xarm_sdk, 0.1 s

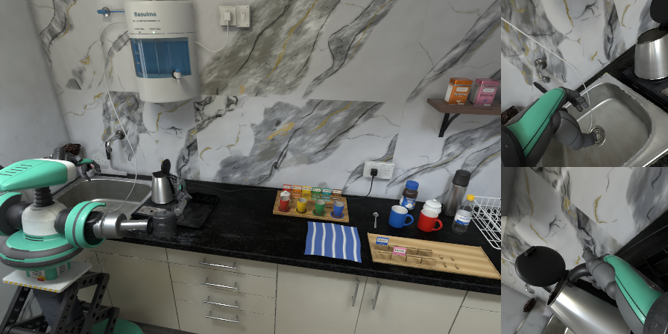R 602 -297 163, 26 96 3, 96 -26 0, 0, tips 54 100 77, 22 51 78, 5 48 69, -12 48 68, -30 56 81. L 472 88 229, 14 -12 -98, -98 13 -15, 51, tips 15 -14 124, 24 -80 125, 6 -80 125, -10 -40 66, -21 -39 60. Base. Camera -787 -1073 1010, 88 18 -45, 20 -98 -1
right.set_servo_cartesian([602.2, -296.5, 163.1, 1.0, -88.3, -106.2])
right.set_gripper_position(0)
right.move_thumb(54.3, 99.9, 77.4)
right.move_index(22.3, 51.3, 77.7)
right.move_middle(4.6, 47.5, 68.6)
right.move_ring(-12.4, 47.5, 67.8)
right.move_little(-29.8, 55.8, 81.1)
left.set_servo_cartesian([471.5, 88.0, 229.2, -171.3, -5.7, -98.3])
left.set_gripper_position(454)
left.move_thumb(15.1, -13.7, 124.4)
left.move_index(23.7, -79.7, 125.4)
left.move_middle(6.1, -80.2, 125.3)
left.move_ring(-9.7, -40.1, 66.2)
left.move_little(-21.4, -38.9, 59.6)
base.move(0.0, 0.0, 0.0)

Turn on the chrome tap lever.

right.set_servo_cartesian([604.9, -294.0, 163.7, -3.3, -88.1, -101.9])
right.move_thumb(54.5, 100.1, 77.3)
right.move_index(22.3, 50.7, 75.2)
right.move_middle(4.6, 47.8, 66.1)
right.move_ring(-12.4, 47.5, 64.8)
right.move_little(-30.0, 54.9, 80.3)
left.set_servo_cartesian([496.4, 106.6, 233.3, -167.8, -11.9, -91.3])
left.move_thumb(15.2, -13.4, 124.4)
left.move_index(23.9, -79.4, 125.4)
left.move_middle(6.0, -80.0, 125.4)
left.move_ring(-9.7, -40.1, 66.4)
left.move_little(-21.2, -38.9, 60.1)
